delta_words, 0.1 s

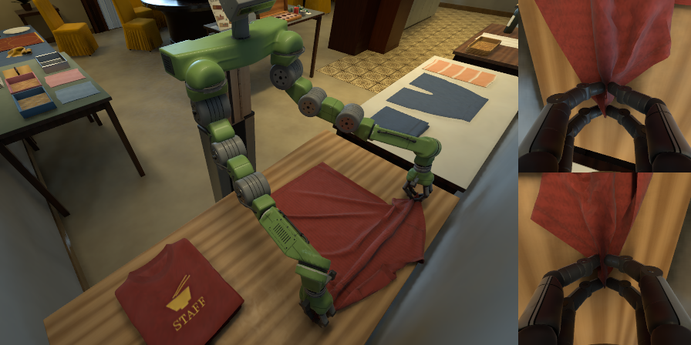R 167 869 231, 17 97 -18, 67 -24 -70, 1, tips 18 -10 144, 18 7 143, -18 8 144, -18 -8 143. L 675 869 694, 17 97 -18, -67 25 70, 0, tips 18 10 144, 18 -7 144, -18 -8 144, -18 8 144. Base. Camera 1694, -1 71 70, 100 2 0

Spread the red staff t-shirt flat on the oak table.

R open 32t500482503i500521504m500520503r500480503 L right 0 open 32t500518502i500479503m500480503r500520503 B500500500
